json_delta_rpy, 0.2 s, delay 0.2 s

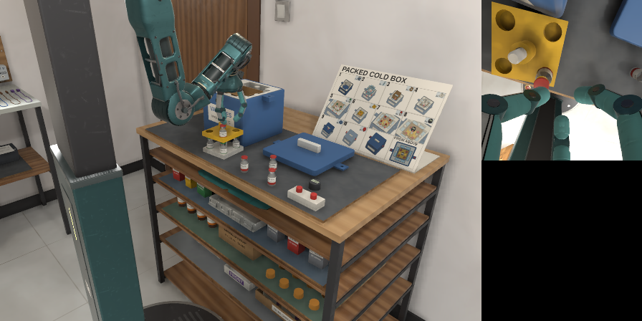R 360 121 1021, 1 0 -100, -3 -100 0, 33, tips 0 -24 152, 21 12 153, -22 12 152. Base. Camera -265 -881 1438, 50 75 -44, 83 -56 0

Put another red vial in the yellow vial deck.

{"arm": {"position": {"x": -2.3, "y": -31.9, "z": -22.8}, "rotation": {"roll": 0.3, "pitch": -0.1, "yaw": -6.2}}}
